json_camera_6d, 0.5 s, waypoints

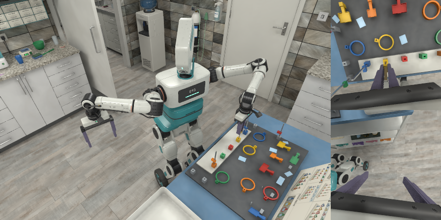R -338 158 1155, 5 77 64, -86 35 -36, 128. L 458 132 1323, 4 76 65, -70 48 -52, 13. Base. Camera 1079, -5 -77 -64
{"right": {"position": [-0.338, 0.158, 1.155], "rotation": [0.501, 0.537, -0.679, -0.864, 0.353, -0.359], "gripper": 0.128}, "left": {"position": [0.458, 0.132, 1.323], "rotation": [0.710, 0.432, -0.555, -0.703, 0.481, -0.524], "gripper": 0.013}, "base": [0.000, 0.000, 0.000]}

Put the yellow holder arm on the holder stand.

{"right": {"position": [-0.338, 0.158, 1.155], "rotation": [0.501, 0.537, -0.679, -0.864, 0.353, -0.359], "gripper": 0.128}, "left": {"position": [0.459, 0.153, 1.342], "rotation": [0.709, 0.423, -0.564, -0.703, 0.483, -0.522], "gripper": 0.000}, "base": [0.000, 0.000, 0.000]}
